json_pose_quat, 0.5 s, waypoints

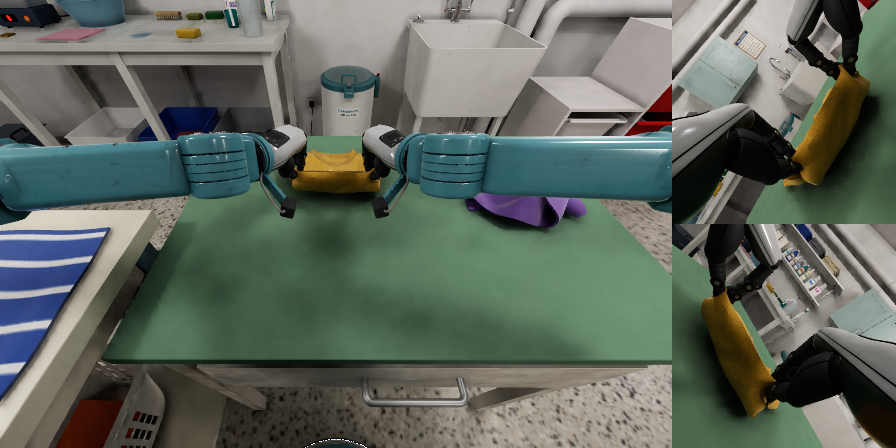R 625 -74 909, 47 0 -88, 80 42 42, 0, tips 19 36 126, 23 52 126, 7 47 126. L 625 80 909, 47 0 -88, -80 42 -42, 0, tips 16 -37 125, 21 -53 126, 4 -52 125. Base. Head 0 49. Camera 211 0 1216, 66 0 -75, 0 -100 0
{"right": {"position": [0.625, -0.074, 0.909], "rotation": [0.203, 0.520, 0.819, 0.130], "gripper": 0.000, "thumb": [0.019, 0.036, 0.126], "index": [0.023, 0.052, 0.126], "middle": [0.007, 0.047, 0.126]}, "left": {"position": [0.625, 0.080, 0.909], "rotation": [0.203, -0.523, 0.818, -0.128], "gripper": 0.000, "thumb": [0.016, -0.037, 0.125], "index": [0.021, -0.053, 0.126], "middle": [0.004, -0.052, 0.125]}, "base": [0.000, 0.000, 0.000], "head": [0.001, 0.849]}

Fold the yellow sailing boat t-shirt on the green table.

{"right": {"position": [0.589, -0.074, 0.873], "rotation": [0.202, 0.520, 0.820, 0.129], "thumb": [0.019, 0.069, 0.111], "index": [0.019, 0.032, 0.117], "middle": [0.005, 0.037, 0.120]}, "left": {"position": [0.589, 0.080, 0.873], "rotation": [0.203, -0.523, 0.818, -0.127], "thumb": [0.019, -0.067, 0.111], "index": [0.019, -0.031, 0.116], "middle": [0.004, -0.044, 0.120]}, "head": [0.003, 0.850]}
